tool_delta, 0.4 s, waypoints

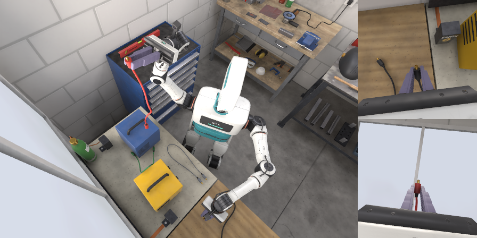R -132 458 457, -62 -26 -74, -77 0 64, 19. L 198 1208 47, -21 96 -20, -73 -2 68, 19. Base. Camera 1314, 4 87 49, 100 -4 0

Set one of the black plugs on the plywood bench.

R500500500500500500481 L479515580501490504481 B500500500
